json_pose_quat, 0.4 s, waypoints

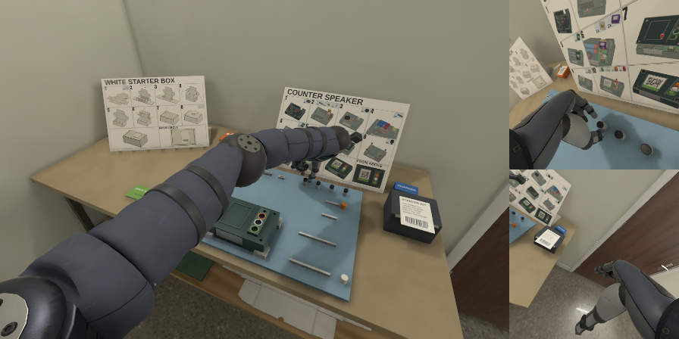R 500 -305 311, 0 0 -100, 100 0 0, 96, tips 15 -12 123, 21 106 124, 4 106 125, -13 107 122, -28 104 102. L 754 246 54, 0 0 -100, -52 -86 0, 13, tips 15 -27 125, 15 -66 125, 6 -43 74, -10 -40 66, -22 -39 60. Base. Head 33 37. Camera 124 47 559, 67 43 -60, 54 -84 0
{"right": {"position": [0.500, -0.305, 0.311], "rotation": [0.000, -0.707, -0.707, 0.000], "gripper": 0.096, "thumb": [0.015, -0.012, 0.123], "index": [0.021, 0.106, 0.124], "middle": [0.004, 0.106, 0.125], "ring": [-0.013, 0.107, 0.122], "little": [-0.028, 0.104, 0.102]}, "left": {"position": [0.754, 0.246, 0.054], "rotation": [0.001, 0.963, -0.269, -0.001], "gripper": 0.013, "thumb": [0.015, -0.027, 0.125], "index": [0.015, -0.066, 0.125], "middle": [0.006, -0.043, 0.074], "ring": [-0.010, -0.040, 0.066], "little": [-0.022, -0.039, 0.060]}, "base": [0.000, 0.000, 0.000], "head": [0.575, 0.645]}

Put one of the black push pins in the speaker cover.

{"right": {"position": [0.500, -0.305, 0.312]}, "left": {"position": [0.755, 0.246, 0.041], "rotation": [0.000, 0.963, -0.269, 0.001], "middle": [0.006, -0.043, 0.073], "ring": [-0.010, -0.041, 0.065], "little": [-0.021, -0.039, 0.060]}, "head": [0.573, 0.645]}
